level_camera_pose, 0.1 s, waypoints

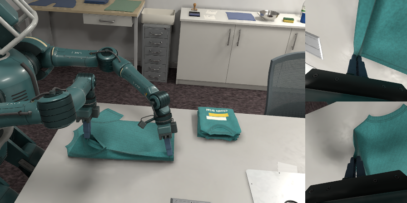R -222 709 936, -2 99 -16, 8 16 98, 5. L 92 776 927, 22 93 -30, 8 29 95, 3. Base. Camera 1559, 2 51 86, 100 -3 0
R445677484498599484508516598005 L523694482522593470508529595003 B500500500

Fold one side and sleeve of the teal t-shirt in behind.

R446677496499598482508518598000 L523694485522591464508535593002
